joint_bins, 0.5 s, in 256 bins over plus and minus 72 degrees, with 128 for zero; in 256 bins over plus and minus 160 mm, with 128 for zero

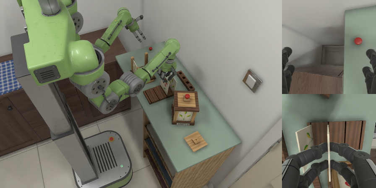R joints -23 13 49 43 129 138 -29, 536 4 138, -6 0 -100, -100 -1 6, 0, tips 18 -6 145, 18 6 146, -18 6 145, -18 -6 145. L joints 29 -8 42 81 28 -97 88, 546 467 162, 48 31 -82, 5 -95 -32, 126, tips 18 74 147, 18 -74 147, -18 -74 147, -18 74 147. Torso joints 830. Base. Camera 45 -779 1188, 23 56 -80, 92 -39 -1

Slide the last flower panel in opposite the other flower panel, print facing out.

123 132 154 111 108 154 156 0 128 128 128 128 128 128 128 128 128 128 128 128 128 131 121 133 128 128 128 255 128 128 128 128 128 128 128 128 128 128 128 128 132 128 128 128
